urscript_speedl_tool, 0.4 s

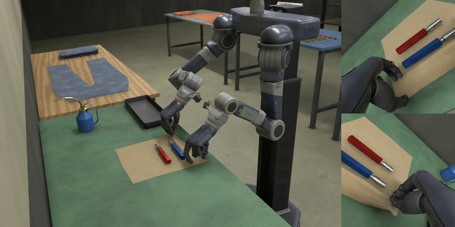R -38 644 1247, -2 100 -1, -92 -2 -38, 0, tips 15 41 125, 24 46 124, 7 49 127, -10 43 56, -22 42 51. L 59 661 1055, -2 100 -1, 92 3 39, 40, tips 15 -20 125, 24 -74 125, 7 -74 125, -10 -40 66, -21 -39 60. Base. Camera 676, -3 41 91, 100 6 0

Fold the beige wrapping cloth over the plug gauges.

speedl(in_tool([-0.001, 0.000, 0.000, 0.00, 0.00, 0.00]), a=5) # right
rq_move(255) # right
set_thumb([0.000, 0.000, 0.000]) # right
set_index([0.000, 0.000, 0.000]) # right
set_middle([0.000, 0.000, 0.000]) # right
set_ring([0.000, 0.000, 0.000]) # right
set_little([0.000, 0.000, 0.000]) # right
speedl(in_tool([0.001, -0.008, 0.000, 0.00, 0.00, 0.00]), a=5) # left
rq_move(177) # left
set_thumb([0.001, -0.015, -0.001]) # left
set_index([0.001, 0.009, -0.001]) # left
set_middle([0.000, 0.013, 0.000]) # left
set_ring([0.000, 0.000, 0.000]) # left
set_little([0.000, 0.000, 0.000]) # left
set_base([0.000, 0.000, 0.000])
